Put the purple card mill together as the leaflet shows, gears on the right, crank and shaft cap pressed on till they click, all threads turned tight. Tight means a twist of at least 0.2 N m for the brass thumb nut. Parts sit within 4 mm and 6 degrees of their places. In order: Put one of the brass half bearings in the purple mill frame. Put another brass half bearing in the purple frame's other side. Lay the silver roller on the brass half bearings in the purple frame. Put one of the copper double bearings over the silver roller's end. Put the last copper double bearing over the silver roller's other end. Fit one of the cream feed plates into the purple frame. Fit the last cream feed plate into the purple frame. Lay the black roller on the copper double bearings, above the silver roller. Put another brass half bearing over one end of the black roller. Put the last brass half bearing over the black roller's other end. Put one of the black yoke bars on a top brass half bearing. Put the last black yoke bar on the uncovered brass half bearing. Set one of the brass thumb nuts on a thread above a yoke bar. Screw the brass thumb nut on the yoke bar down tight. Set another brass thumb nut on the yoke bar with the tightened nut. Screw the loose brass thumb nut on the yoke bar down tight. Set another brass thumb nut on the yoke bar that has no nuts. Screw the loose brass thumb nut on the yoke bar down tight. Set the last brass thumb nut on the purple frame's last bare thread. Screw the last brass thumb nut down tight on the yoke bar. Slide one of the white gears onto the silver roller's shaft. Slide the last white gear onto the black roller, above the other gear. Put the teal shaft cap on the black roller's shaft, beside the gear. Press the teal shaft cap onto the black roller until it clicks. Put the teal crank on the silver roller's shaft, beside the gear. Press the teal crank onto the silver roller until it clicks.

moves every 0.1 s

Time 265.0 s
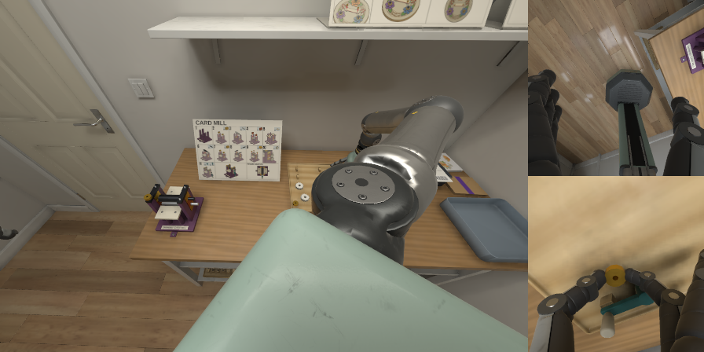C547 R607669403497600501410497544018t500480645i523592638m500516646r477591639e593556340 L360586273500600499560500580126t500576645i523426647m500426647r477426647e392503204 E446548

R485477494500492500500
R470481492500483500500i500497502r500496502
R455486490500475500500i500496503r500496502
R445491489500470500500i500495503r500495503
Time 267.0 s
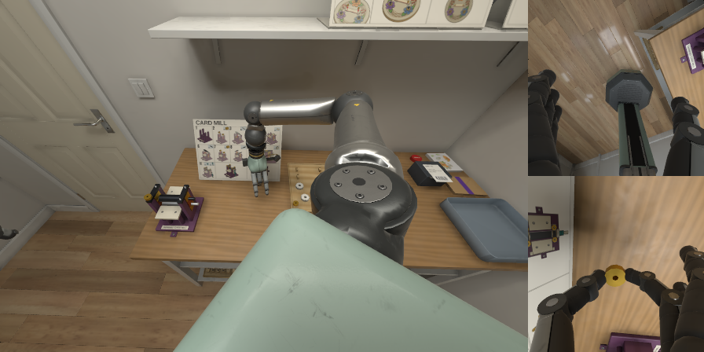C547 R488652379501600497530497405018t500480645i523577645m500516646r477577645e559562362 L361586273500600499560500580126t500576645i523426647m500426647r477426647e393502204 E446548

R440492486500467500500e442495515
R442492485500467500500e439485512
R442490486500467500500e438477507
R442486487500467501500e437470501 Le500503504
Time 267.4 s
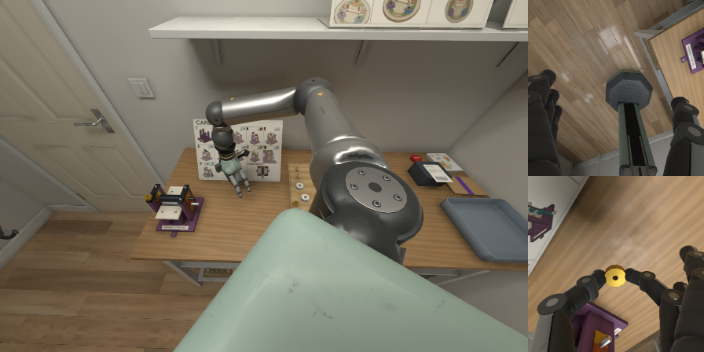C547 R462648373502600497573496431018t500480645i523577645m500516646r477577645e533556368 L361586273500600499560500580126t500576645i523426647m500426647r477426647e393502204 E446548

R444480486500467501500e439463495
R447474487501466501500e442462489
R449469488501466500500
R452466489501466500500
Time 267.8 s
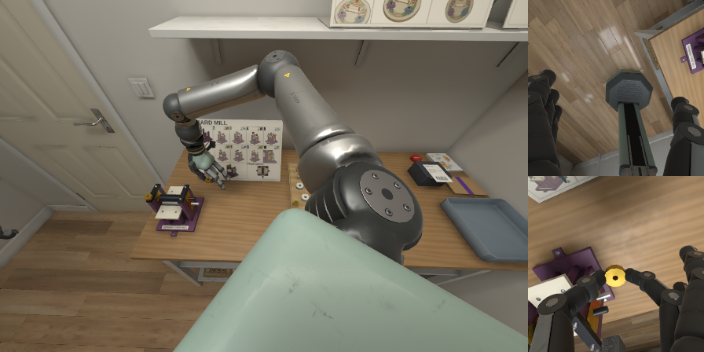C547 R439637369503600499597497476018t500480645i523577645m500516646r477577645e509541364 L361586273500600499560500580126t500576645i523426647m500426647r477426647e393503204 E446548

R452466488500466500500
R450469488500466500500
R447477487500466500500
R444485487500465500500
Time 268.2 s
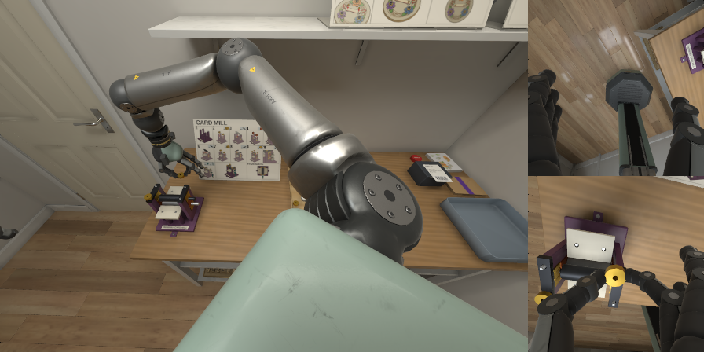C547 R416625364503600500596497528018t500480645i523577645m500516646r477577645e488534354 L361586273500600499560500580126t500576645i523426647m500426647r477426647e393502204 E446548

R444495487501466501500
R447501487501468501500
R458503490500475500500
R471501493501483500500
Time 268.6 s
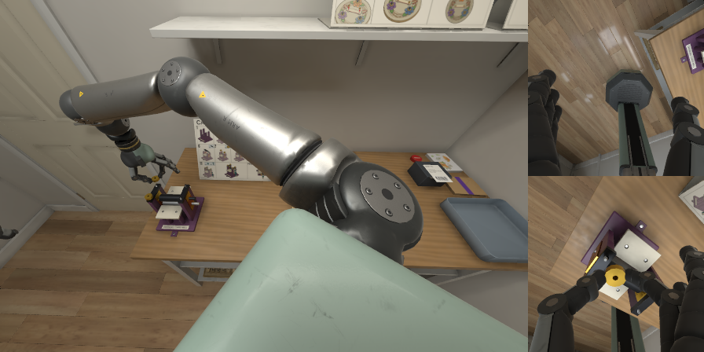C547 R396626360503600501576497565018t500480645i523577645m500516646r477577645e465537335 L361586273500600500560500580126t500576645i523426647m500426647r477426647e394502205 E446548

R486500496501491501500
hold
hold
hold
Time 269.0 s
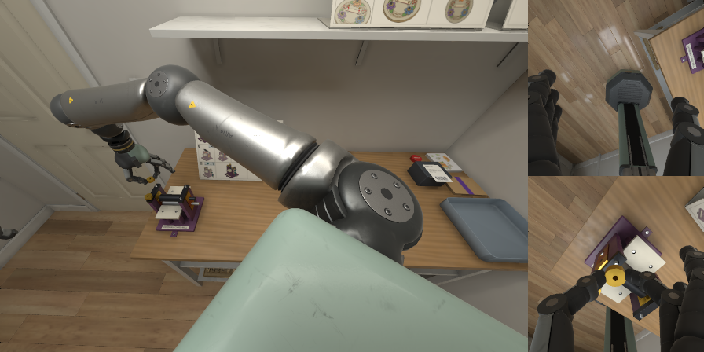C547 R393626359502600502573497569018t500480645i523577645m500516646r477577645e461539331 L361586273500600500560500580126t500576645i523426647m500426647r477426647e393502204 E446548

hold
hold
R503500498
R504500498
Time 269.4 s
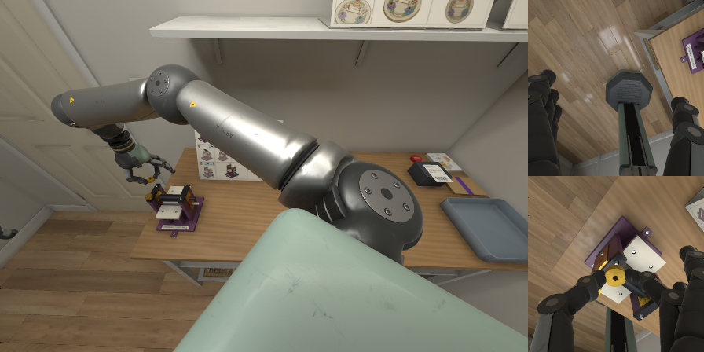C547 R393626359502600502573497568018t500480645i523577645m500516646r477577645e462539331 L361586273500600500560500580126t500576645i523426647m500426647r477426647e394502204 E446548

R504499499
hold
hold
hold
R503509499499500500500
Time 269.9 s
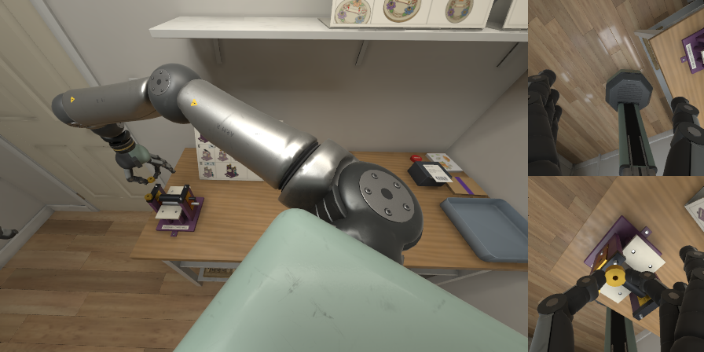C547 R393626359502600502573497568018t500480645i523577645m500516646r477577645e462538332 L361586273500600500560500580126t500576645i523426647m500426647r477426647e393502204 E446548

R504517499498500499500
R504513499
hold
hold
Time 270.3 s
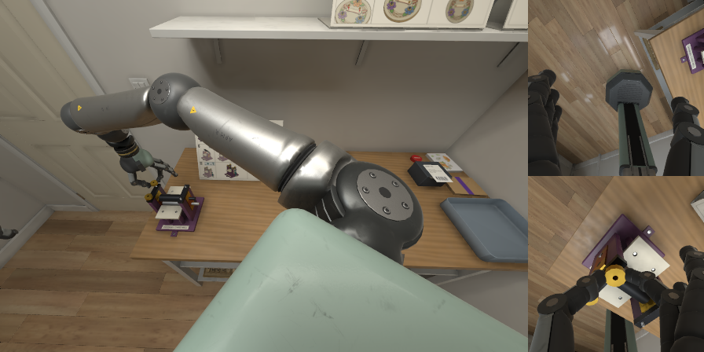C547 R394631359503600500573497568018t500480645i523577645m500516646r477577645e461542331 L361586273500600500560500580126t500576645i523426647m500426647r477426647e394502204 E446548

hold
hold
hold
R503501499
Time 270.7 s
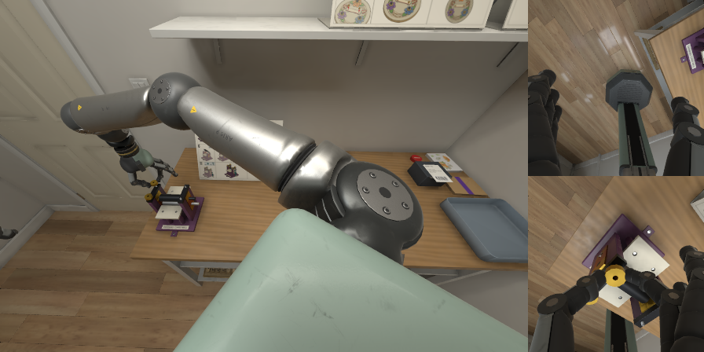C547 R393631359503600501573497568018t500480645i523577645m500516646r477577645e461542331 L361586273500600500560500580126t500576645i523426647m500426647r477426647e393502204 E446548

R503502498499500500500
R503502498
R502502499
R502503499
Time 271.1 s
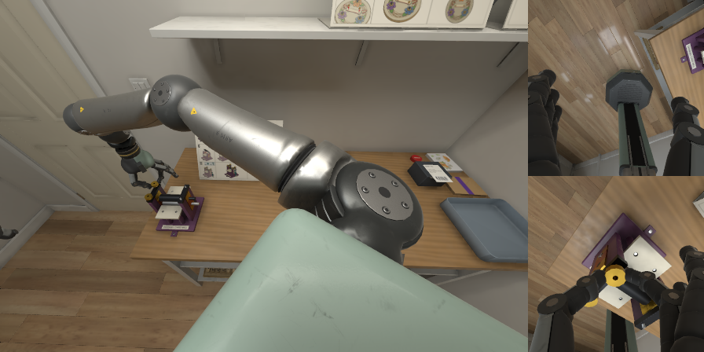C547 R393632359503600500573498568018t500480645i523577645m500516646r477577645e461543331 L361586273500600500560500580126t500576645i523426647m500426647r477426647e393502204 E446548

R503502499500504500500
R503501499500524500500
R503501499500545500500
R504500499500555500500e495515494
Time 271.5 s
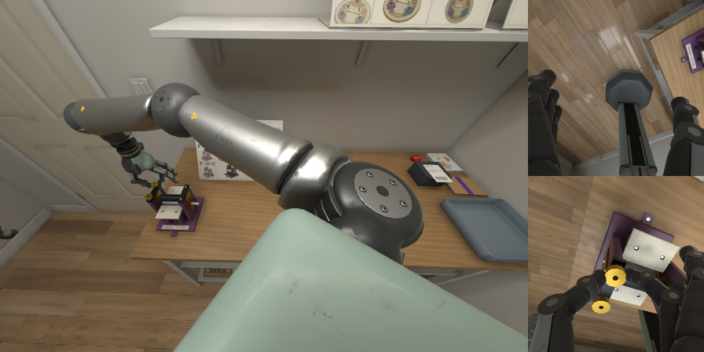C547 R393633359503600498596498529018t500481645i523577645m500516646r477577645e460546331 L361586273500600500560500580126t500576645i523426647m500426647r477426647e393502204 E446548

R503500499500557500500e497509497
R503501499500556500500
R503500499500555500500e499507502
R503500499500556500500
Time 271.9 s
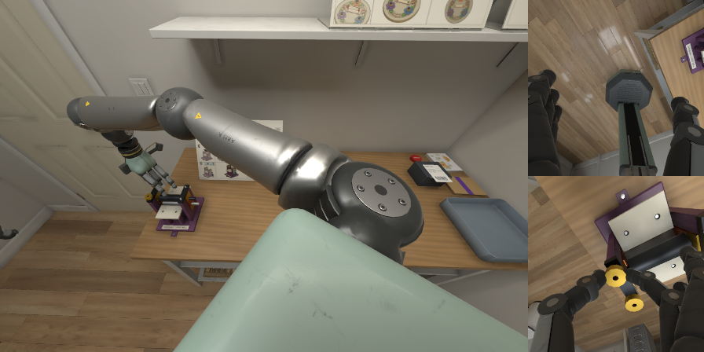C547 R393633359501600496585497448018t500481645i523577645m500516646r477577645e460548332 L361586273500600500560500580126t500576645i523426647m500426647r477426647e393503205 E446548

R503500499500556500500
R503500499500557501500
R503500499500557501500
R503500499499557500500
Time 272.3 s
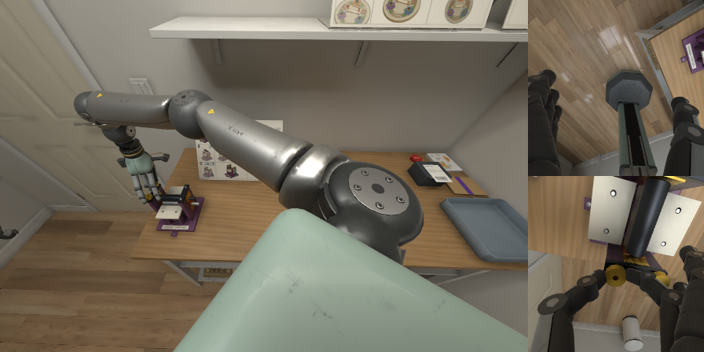C547 R393633359498600497516497401018t500481645i523577645m500517646r477577645e463551337 L361586273500600500560500580126t500576645i523426647m500426647r477426647e393503205 E446548

R503500499499557500500e502505505
R503500499500558500500
R503500499500557500500e502502502
R503500499500557500500
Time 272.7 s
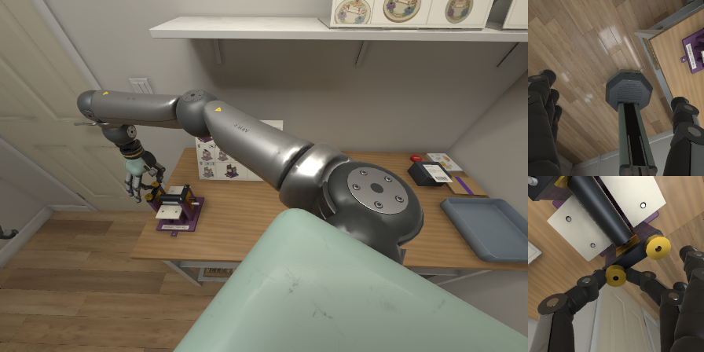C547 R394633359496600499435497424018t500481645i523577645m500517646r477577645e466552340 L361586273500600500560500580126t500576645i523426647m500426647r477426647e393502205 E446548

R503499500500556500500e498500499
R502500500500557501500e498497497
R502500499500558500500e495491495
R503500499500557500500e494488492
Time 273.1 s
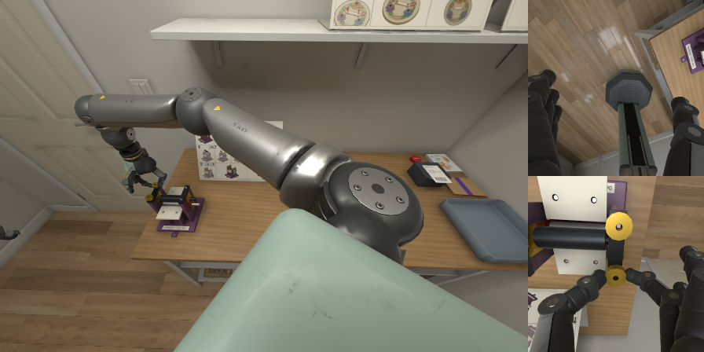C547 R393633359497600502400497501018t500481644i523577645m500517646r477577645e466550340 L361587273500600500560500580126t500576645i523426647m500426647r477426647e393502204 E446548

R503499499500557500500e493488490
R502499500499557500500e492491490
R503500500499557500500e490498488
R503499500500557500500
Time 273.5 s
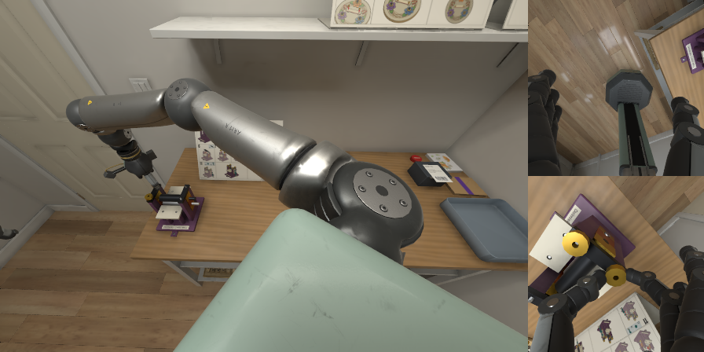C547 R393633359500600503436498577018t500481644i523577645m500517646r477577645e464546336 L361586273500600500560500580126t500576645i523426647m500426647r477426647e393503205 E446548

R503499500500554500500
R503500500500535500500
R504500499500513500500
hold
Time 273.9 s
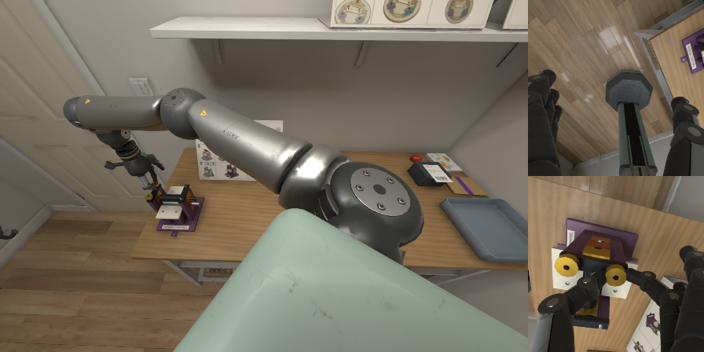C547 R393633359502600503474498596018t500481645i523577645m500517646r477577645e462549334 L361586273500600500560500580126t500576645i523426647m500426647r477426647e393503205 E446548

hold
Rt500512496m500480492
R503499499500500500500t500505499m500492498
Rt500499500m500500501
R504500499500495500500m500501500
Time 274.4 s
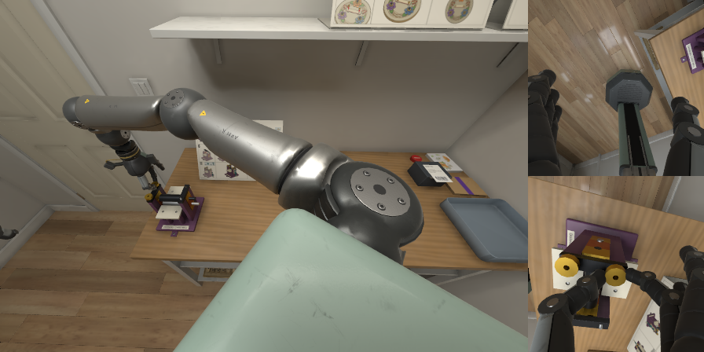C547 R393633359502600503474498597020t500480645i523577645m500518647r477577645e461549333 L361586273500600500560500580126t500576645i523426647m500426647r477426647e393503204 E446548

R503499500500475502500t500499499e506494506
R503498500499454503500m500500499
R503498500499444502500t500498499i500503499m500503499r500503499
R502499499500442501500t500495500i500509495m500506499r500510496e502488500
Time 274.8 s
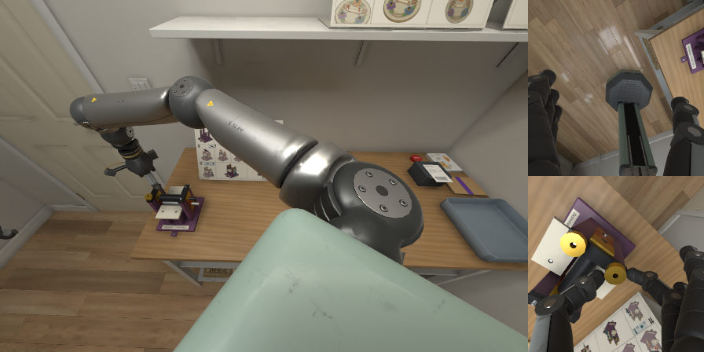C547 R393633359498600502425497566024t500478645i523578645m500520647r477578645e466545338 L361586273500600500560500580126t500576645i523426647m500426647r477426647e393502204 E446548

R501499498500443500500t500494500i500514492r500516491
R501498498500443500500t500497500i500517489r500516490
R501499497500442500500i500513491m500501500r500513491
R502500498500442501500i500510492r500510493
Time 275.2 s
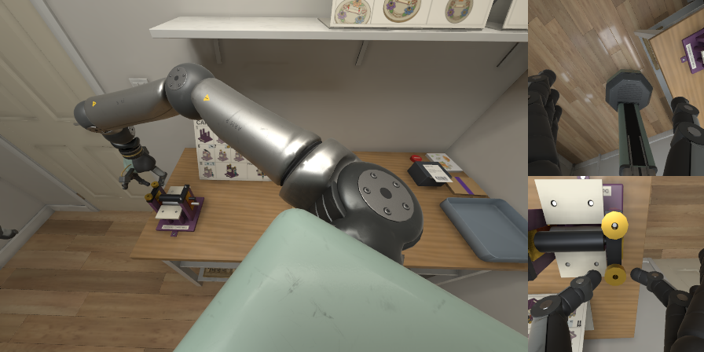C547 R393633359497600499401497486033t500474644i523594636m500525646r477595635e466539337 L361586273500600500560500580126t500576645i523426647m500426647r477426647e393502204 E446548

R502499499500444501500i500507495r500507495
R503499500501445500500r500504496
R502499499501445500500i500503498e493501492
R502499499500446500500i500501499r500501499e493507494
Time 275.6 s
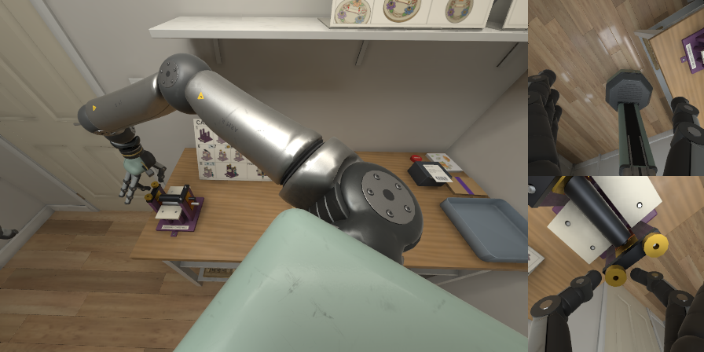C547 R394633359498600497446497416033t500474644i523602630m500524646r477600631e465536335 L361586273500600500560500580126t500576645i523426647m500426647r477426647e393502204 E446548

R502499499500446500500r500504496e492508493
R502500499501446500500r500504496e492509493
R502500500501446500500e492510493
R503499499500445500500r500503498e491512492
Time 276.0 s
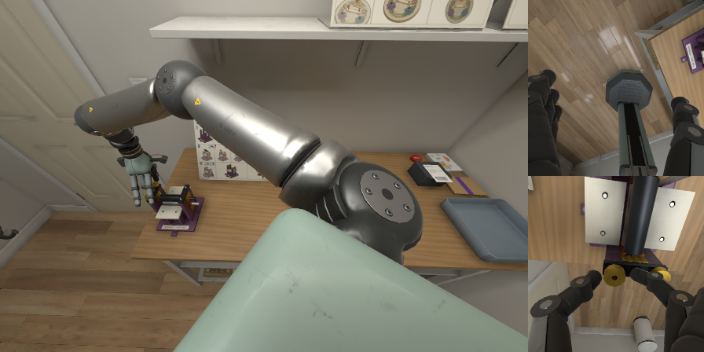C547 R394633359501600497525497403033t500474644i523602629m500524646r477600632e464538334 L361586273500600500560500580126t500576645i523426647m500426647r477426647e393503204 E446548

R502499499500445500500r500502498e492511493
R502500499501444500500r500504497e492512493
R503499500501442500500r500502498e493510493
R503499500500443500500e494506493
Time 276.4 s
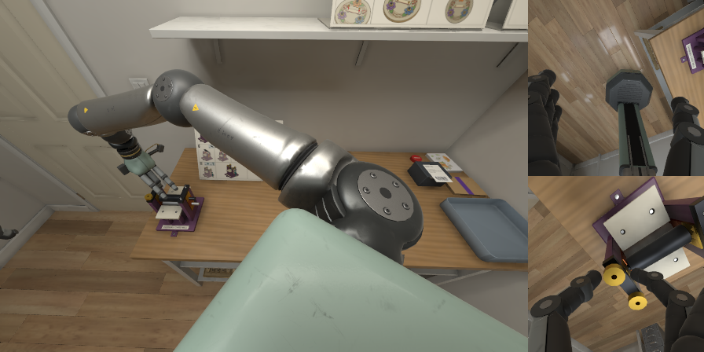C547 R394633359502600498590497456033t500474644i523602629m500524646r477603629e462541333 L361586273500600500560500580126t500576645i523426647m500426647r477426647e393503204 E446548

R503499499500444500500e495504494
R502499499501443500500r500502498e497504497
R502500499501442500500e498503498
R502499499500443500500e499504500
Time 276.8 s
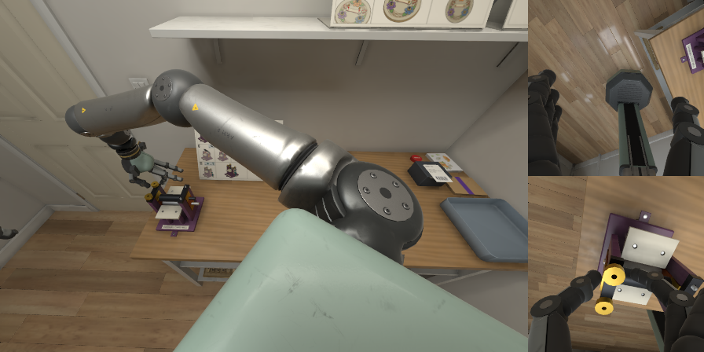C547 R394633359503600501592497539033t500474644i523602629m500524646r477601631e462541333 L361586273500600500560500580126t500576645i523426647m500426647r477426647e393502204 E446548

R502499500500458500500
R502499500500481500500
R502499499
hold
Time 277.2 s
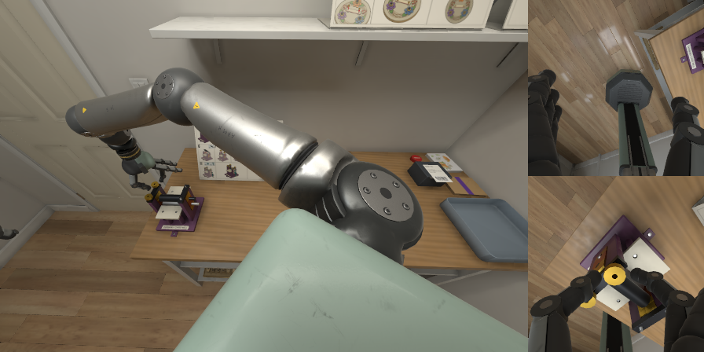C547 R394633359502600502570497571033t500474644i523602629m500524646r477601631e462540333 L361586273500600500560500580126t500576645i523426647m500426647r477426647e393503204 E446548

Rt500499501m500501501r500502498
Rt500503501m500497501
Rt500504500m500496500
Rt500505500m500495500
Rt500505500m500495500
Rt500505499i500499501m500492498r500502498
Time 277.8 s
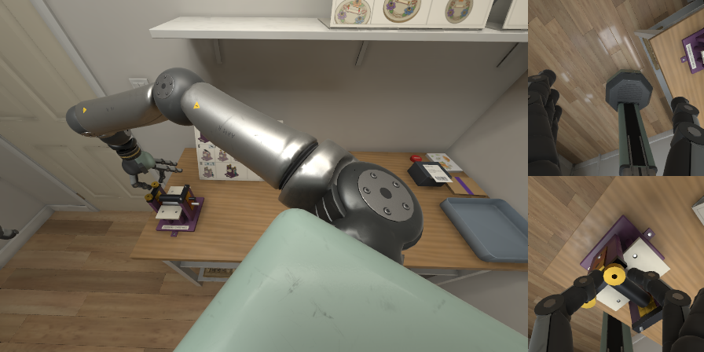C547 R394633359502600502571497571025t500477645i523602629m500520647r477600631e462540333 L361586273500600500560500580126t500576645i523426647m500426647r477426647e393503204 E446548

R502499499500501500500t500514495i500495504m500479492r500499500
R502499499500516500500t500515494i500494505m500479490r500495504
R502499499500538500500t500510496i500494505m500487494r500493505
R502499499500552500500t500511497i500494505m500486495r500494504
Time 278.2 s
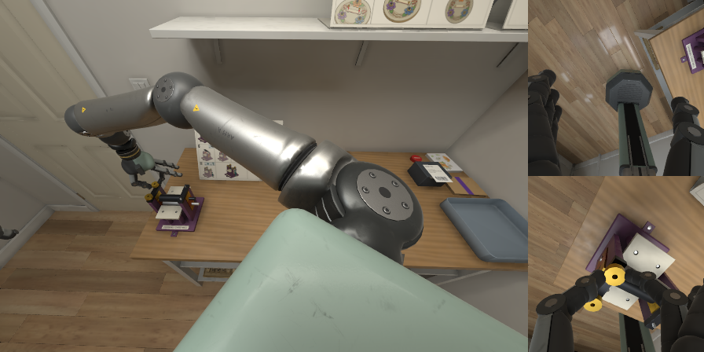C547 R394633359503600501587497549019t500479644i523597634m500517646r477593637e461543332 L361586273500600500560500580126t500576645i523426647m500426647r477426647e393503204 E446548

R503499499500557500500t500512496i500494505m500484494r500497502
R503499499500558500500t500515494i500493505m500479491e494509494
R503499499500558500500t500517494i500493504m500476490r500502499
R503499499501557500500t500516494i500496502m500477490e496506497
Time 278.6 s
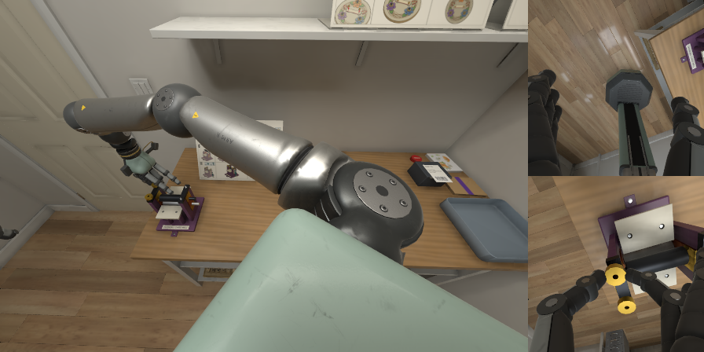C547 R394633359503600498594497465019t500480644i523589640m500517646r477587641e460547331 L361586273500600500560500580126t500576645i523426647m500426647r477426647e393503204 E446548

R504499499500555500500t500515495i500495503m500478491
R504498499500555500500t500513495i500493504m500480492r500501499e499504500
R503499499500555500500m500481492e500503502
R503499499500556501500t500511496i500496502m500482493
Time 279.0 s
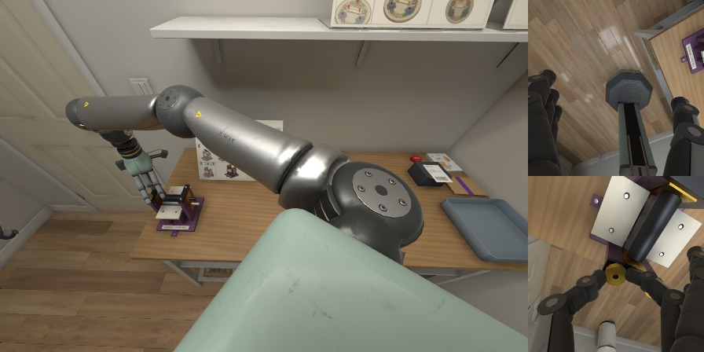C547 R393633359501600497537497407019t500480644i523583643m500517646r477588640e461547333 L361586273500600500560500580126t500576645i523426647m500426647r477426647e394502204 E446548

R503498499500557501500i500498501m500483493r500498501
R503499499500558500500i500498501m500483494r500496502
R503499499500557500500m500484494
R503499499500557500500t500510497r500496502
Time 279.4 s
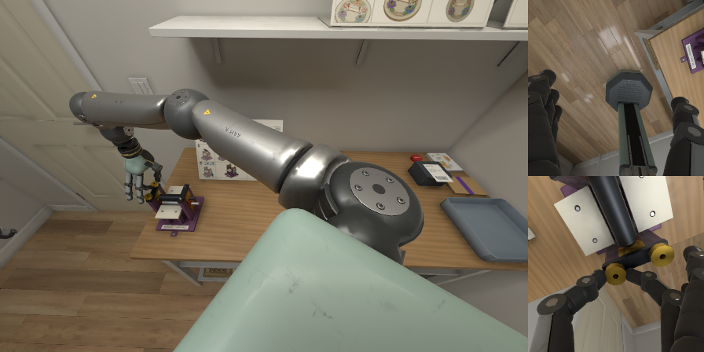C547 R393632359498600497453497412019t500480644i523580644m500518646r477585642e463550335 L361586273500600500560500580126t500576645i523426647m500426647r477426647e394502204 E446548

R503499499500558501500r500496502e503504504
R503499499500557501500t500509497i500499500m500485495r500496502
R503499499499558501500m500486495r500496502e501501501
R503499499499558500500t500509497i500499500m500487495 Le502504505
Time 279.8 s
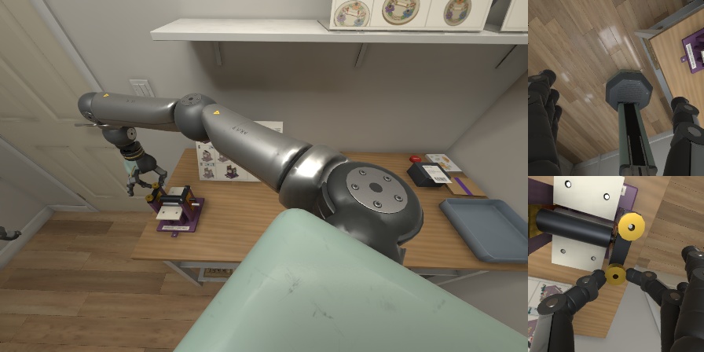C547 R393635359497600499402496479020t500480645i523579645m500518646r477581644e465554338 L361588273500600499560500580126t500576645i523426647m500426647r477426647e393503204 E446548

R502499499500558500500t500508497i500499500r500498501e496501496
R502498499500558500500m500488496r500498501e496497496
R502498499500557501500e497495496
R502499499500557501500t500509497m500487495e496493495
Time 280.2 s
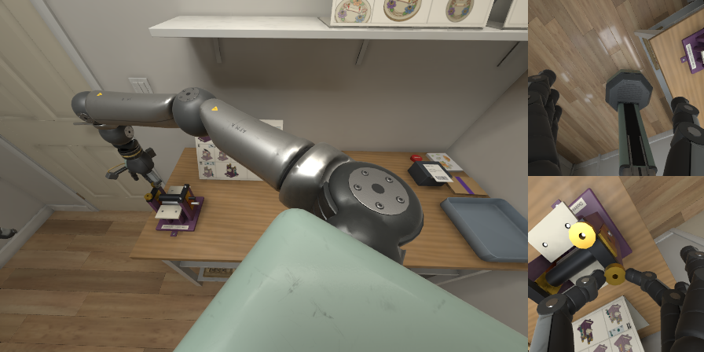C547 R393632359498600502422497562020t500480645i523578645m500517646r477579645e465550338 L361586273500600500560500580126t500576645i523426647m500426647r477426647e394502204 E446548

R502498499500557501500e494490491
R502498499500547500500
R502499499500524500500e494501494
hold
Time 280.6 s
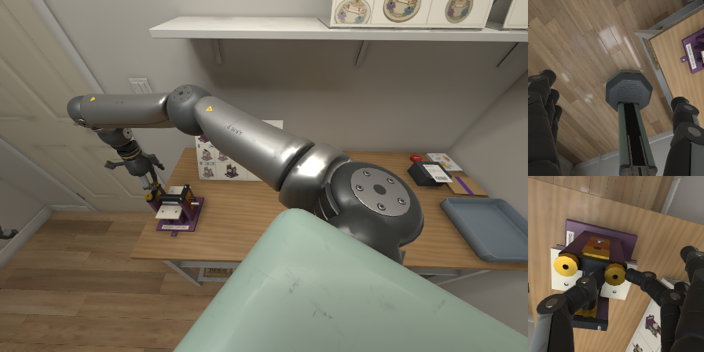C547 R393633359499600503474497597020t500479645i523578645m500517646r477579645e464548337 L361586273500600500560500580126t500576645i523426647m500426647r477426647e394502205 E446548

R502498500500501500500
Rm500489496
Rm500488496
hold
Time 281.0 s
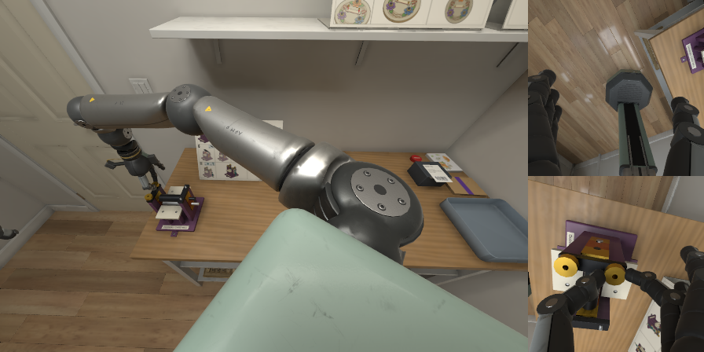C547 R393633359499600503475497597021t500478645i523578645m500517646r477579645e463548336 L361586273500600500560500580126t500576645i523426647m500426647r477426647e393502204 E446548

Rt500505499m500493498
Rt500501500m500499500
Rt500499500m500501500
R502499499
R503499499500489501500t500500499m500501499
R502499498500466500500t500500499m500502499
R502499499500449500500t500496500m500504500
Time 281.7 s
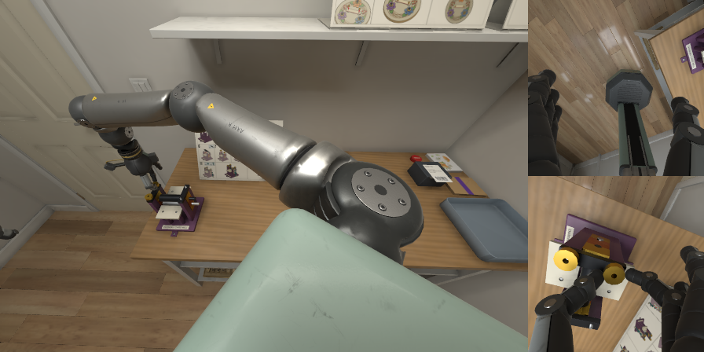C547 R393633359498600503453497588024t500477645i523578645m500519646r477579645e465547337 L361586273500600500560500580126t500576645i523426647m500426647r477426647e393502204 E446548

R502500498500443500500t500496500e501489499
R503500498500442500500
R502499498501442500500t500499500i500506497m500502500r500506497
R502499499500442500500i500513493m500502500r500514492
